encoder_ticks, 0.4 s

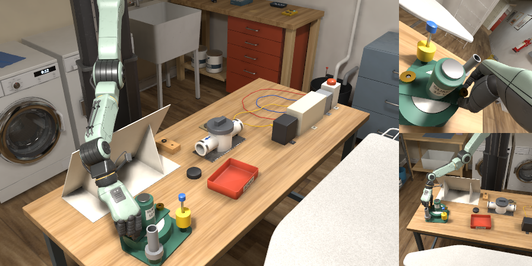R joints 29 39 42 25 -54 -47, 726 -264 925, -4 -1 -100, 99 13 -4, 15, tips 19 32 149, 21 80 151, 9 53 84, -14 50 76. Torso joints 831. Base. Camera 1600 -531 1819, -73 43 -53, 51 86 -1
2380,2486,2526,2333,1432,1514,15,19,32,149,21,80,151,9,53,84,-14,50,76,831,0,0,2048

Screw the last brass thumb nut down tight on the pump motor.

2380,2487,2525,2332,1432,1514,3,1,42,149,38,71,150,9,53,84,-14,50,76,831,0,0,2048
